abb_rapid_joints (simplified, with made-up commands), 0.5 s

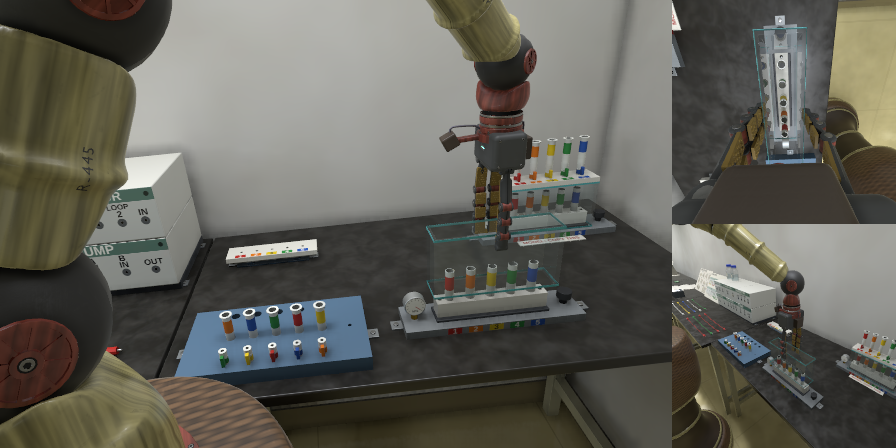R joints 66 28 26 74 0 52 41, 297 -613 985, 0 0 -100, -96 29 0, 57. Torso joints 254. Base. Camera -278 -142 1352, 86 -28 -43, -35 -93 -9
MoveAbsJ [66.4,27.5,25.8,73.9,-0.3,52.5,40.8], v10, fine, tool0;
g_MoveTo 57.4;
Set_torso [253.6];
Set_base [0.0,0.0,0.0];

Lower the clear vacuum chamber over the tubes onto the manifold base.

MoveAbsJ [66.4,28.1,26.4,74.0,-0.3,51.1,40.8], v30, fine, tool0;
g_MoveTo 45.6;
Set_base [-0.1,-0.2,0.0];
